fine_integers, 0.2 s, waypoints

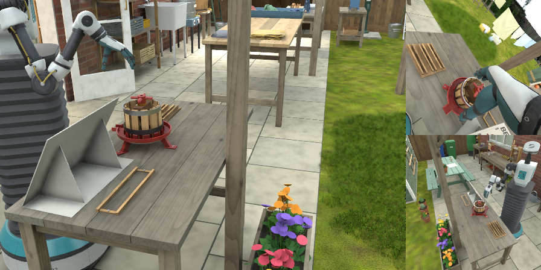R 406 -258 1090, 0 0 -100, 100 0 0, 96, tips 15 -12 123, 21 106 124, 4 107 126, -12 107 121, -28 104 103. Base. Camera 366 -1988 1509, 21 89 -40, 97 -23 -1
40600,-25814,108952,-22231,-22178,-16,9600,1521,-1192,12285,2071,10600,12390,406,10687,12553,-1233,10687,12124,-2827,10378,10258,0,0,0

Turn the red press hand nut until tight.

done
